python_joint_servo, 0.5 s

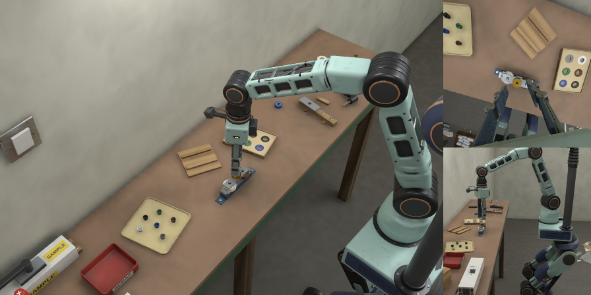R joints -28 19 -5 97 2 64 165, 469 192 111, 1 0 -100, 60 -80 0, 50. Torso joints 258. Base. Camera -153 900 1186, 47 -49 -73, -72 -69 0
arm.servo_j([-0.486, 0.327, -0.090, 1.697, 0.031, 1.113, 2.883])
arm.gripper.move(0.050)
torso.move(0.258)
base.move(0.000, 0.000, 0.000)

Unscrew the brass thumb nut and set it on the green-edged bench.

arm.servo_j([-0.460, 0.369, -0.058, 1.764, 0.024, 1.005, 2.686])
